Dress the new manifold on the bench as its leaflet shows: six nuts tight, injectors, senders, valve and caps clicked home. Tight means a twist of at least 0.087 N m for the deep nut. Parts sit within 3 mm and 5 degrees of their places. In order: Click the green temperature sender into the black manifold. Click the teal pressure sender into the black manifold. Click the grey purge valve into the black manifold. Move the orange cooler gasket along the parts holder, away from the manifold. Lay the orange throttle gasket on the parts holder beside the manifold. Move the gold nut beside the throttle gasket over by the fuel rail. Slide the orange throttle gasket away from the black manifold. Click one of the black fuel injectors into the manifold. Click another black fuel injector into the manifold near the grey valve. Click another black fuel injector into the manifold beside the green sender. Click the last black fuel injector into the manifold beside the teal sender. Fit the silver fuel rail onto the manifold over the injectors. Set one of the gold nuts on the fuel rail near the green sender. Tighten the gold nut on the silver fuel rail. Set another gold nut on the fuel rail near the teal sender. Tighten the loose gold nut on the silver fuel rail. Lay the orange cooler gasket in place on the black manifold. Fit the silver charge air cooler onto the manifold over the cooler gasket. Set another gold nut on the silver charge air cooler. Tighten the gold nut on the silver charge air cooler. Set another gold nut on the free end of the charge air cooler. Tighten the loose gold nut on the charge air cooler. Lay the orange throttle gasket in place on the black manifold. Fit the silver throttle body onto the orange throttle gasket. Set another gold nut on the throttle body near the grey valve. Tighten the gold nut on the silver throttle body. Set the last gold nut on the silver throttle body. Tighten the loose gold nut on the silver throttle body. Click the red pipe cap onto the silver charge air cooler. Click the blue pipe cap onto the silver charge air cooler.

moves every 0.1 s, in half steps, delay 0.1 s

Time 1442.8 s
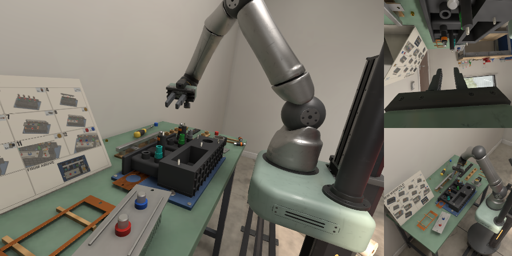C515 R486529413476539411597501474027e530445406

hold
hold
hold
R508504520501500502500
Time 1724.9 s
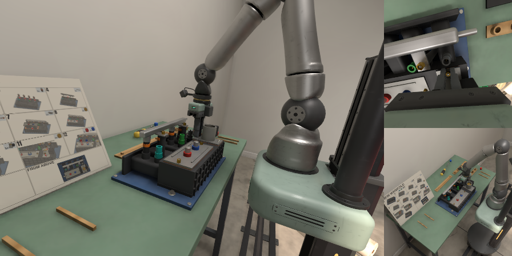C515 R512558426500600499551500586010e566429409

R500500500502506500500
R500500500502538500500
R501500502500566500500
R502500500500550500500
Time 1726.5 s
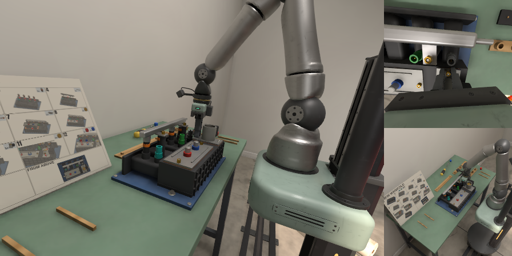C515 R512558426500600500515500599014e566429410

R500500498500448500500
hold
R500500500500498500500
hold
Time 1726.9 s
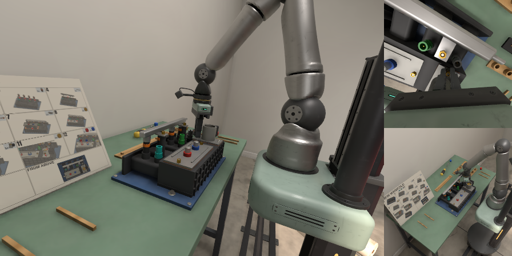C515 R512558426500600500483500598009e567429411

hold
R500500502500540500500
R500500502500572500500
R500500502500554500500
hold
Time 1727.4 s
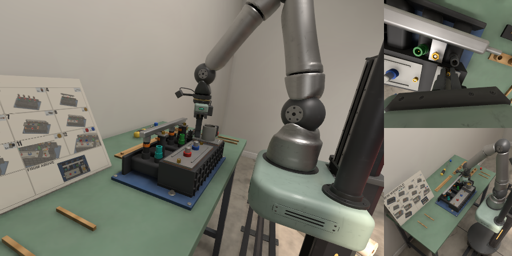C515 R512558426500600500509500600010e566429410

R500500500500504500500
hold
hold
R500500502500538500500
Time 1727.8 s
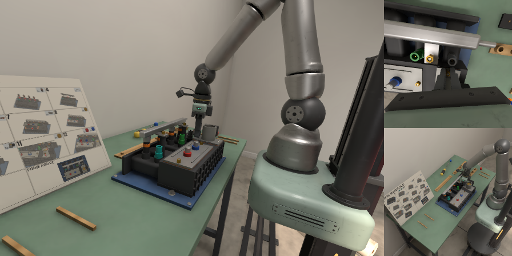C515 R512558426500600500518500598010e566429410

R501500502500572500500
R500500502500554500500
R500500500
hold
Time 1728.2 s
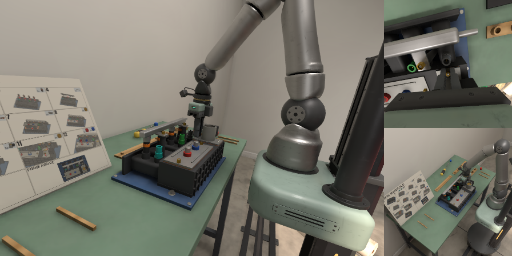C515 R512558426500600499551500586010e566429409

hold
R502500500502538500500
R501500502502570500500
R500500500500550500500
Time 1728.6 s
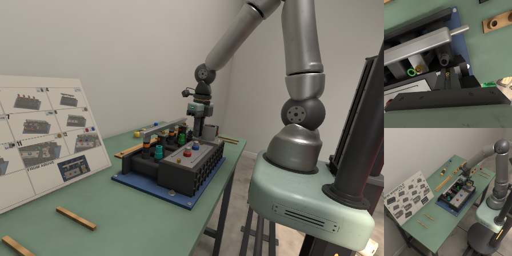C515 R512558426500600500566500575009e566428408

R500500500500520500500
R500500500
hold
R500500500500500500510
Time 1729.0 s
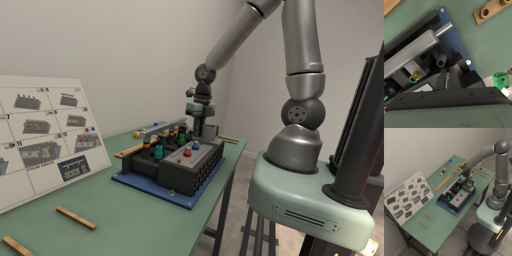C515 R512558426500600500577500564009e565428407

R500500500500500500505
hold
hold
R500500500500494500500
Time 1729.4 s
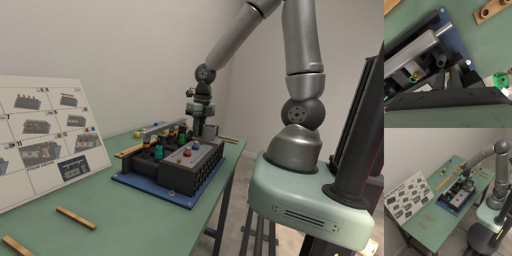C515 R512558426500600500577500564014e565428407

R500500500498462500500e504502511
R499500498498428500500
R498500500500412500500
R499500498500408500500
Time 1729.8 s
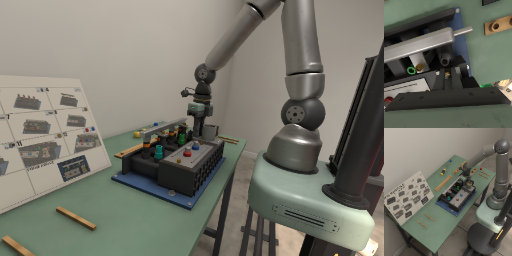C515 R512558426500600500548500587014e566429409

R500500498500408500500
R500500498500414500486
R500500498500446500500
hold
